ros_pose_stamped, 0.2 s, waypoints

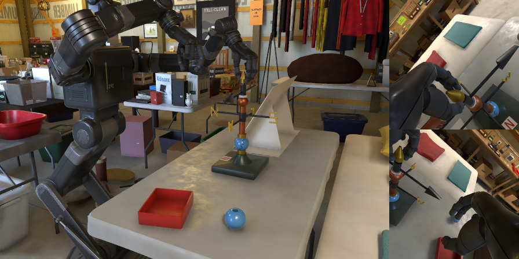R 464 -118 423, 0 0 -100, 99 -13 0, 42, tips 15 18 124, 24 75 125, 6 75 125, -10 40 66, -21 40 60. L 610 66 368, 0 0 -100, -90 43 0, 20, tips 15 -28 125, 24 -63 126, 6 -64 126, -10 -40 66, -21 -39 60. Base. Camera 870 -1120 510, -35 90 -27, 93 36 -1
right_pose: {position: {x: 0.4641, y: -0.1182, z: 0.4234}, orientation: {x: -0.753, y: -0.658, z: -0.001, w: 0.001}}
right_gripper: {position: 0.0421}
right_thumb: {thumb_x: 0.0152, thumb_y: 0.0181, thumb_z: 0.1243}
right_index: {index_x: 0.0238, index_y: 0.0752, index_z: 0.1251}
right_middle: {middle_x: 0.0060, middle_y: 0.0753, middle_z: 0.1249}
right_ring: {ring_x: -0.0100, ring_y: 0.0401, ring_z: 0.0656}
right_little: {little_x: -0.0213, little_y: 0.0396, little_z: 0.0597}
left_pose: {position: {x: 0.6098, y: 0.0663, z: 0.3683}, orientation: {x: -0.535, y: 0.845, z: -0.001, w: 0.002}}
left_gripper: {position: 0.0202}
left_thumb: {thumb_x: 0.0148, thumb_y: -0.0283, thumb_z: 0.1250}
left_index: {index_x: 0.0238, index_y: -0.0632, index_z: 0.1261}
left_middle: {middle_x: 0.0064, middle_y: -0.0640, middle_z: 0.1258}
left_ring: {ring_x: -0.0096, ring_y: -0.0398, ring_z: 0.0664}
left_little: {little_x: -0.0214, little_y: -0.0387, little_z: 0.0600}
base: {forward: 0.0000, left: 0.0000, turn_left: 0.000}

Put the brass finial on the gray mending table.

right_pose: {position: {x: 0.4641, y: -0.1181, z: 0.4234}, orientation: {x: -0.753, y: -0.658, z: -0.001, w: 0.001}}
right_gripper: {position: 0.0424}
right_thumb: {thumb_x: 0.0148, thumb_y: 0.0182, thumb_z: 0.1243}
right_index: {index_x: 0.0237, index_y: 0.0753, index_z: 0.1251}
right_middle: {middle_x: 0.0060, middle_y: 0.0746, middle_z: 0.1249}
right_ring: {ring_x: -0.0100, ring_y: 0.0402, ring_z: 0.0655}
right_little: {little_x: -0.0209, little_y: 0.0390, little_z: 0.0593}
left_pose: {position: {x: 0.6097, y: 0.0660, z: 0.3691}, orientation: {x: -0.535, y: 0.845, z: 0.000, w: 0.002}}
left_gripper: {position: 0.0049}
left_thumb: {thumb_x: 0.0158, thumb_y: -0.0363, thumb_z: 0.1220}
left_index: {index_x: 0.0228, index_y: -0.0592, index_z: 0.1241}
left_middle: {middle_x: 0.0064, middle_y: -0.0600, middle_z: 0.1238}
left_ring: {ring_x: -0.0096, ring_y: -0.0408, ring_z: 0.0654}
left_little: {little_x: -0.0214, little_y: -0.0397, little_z: 0.0590}
base: {forward: -0.0001, left: -0.0001, turn_left: 0.000}
